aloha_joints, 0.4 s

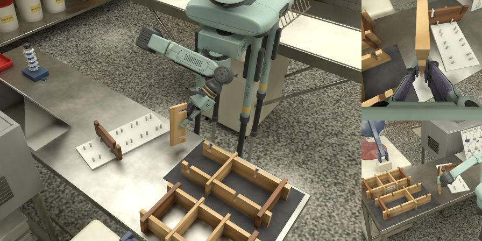R joints 52 121 -65 139 -90 106 122, 604 49 992, 60 -38 -71, -54 -84 -1, 9. Torso joints 584. Base. Camera 1515 583 1921, -65 -39 -66, -52 85 1
[0.907, 2.115, -1.141, 2.428, -1.566, 1.848, 2.124, 0.08, 0.584, 0.000, 0.000, 0.000]

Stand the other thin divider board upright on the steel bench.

[0.907, 2.112, -1.144, 2.431, -1.568, 1.844, 2.123, 0.00, 0.584, 0.000, 0.000, 0.000]
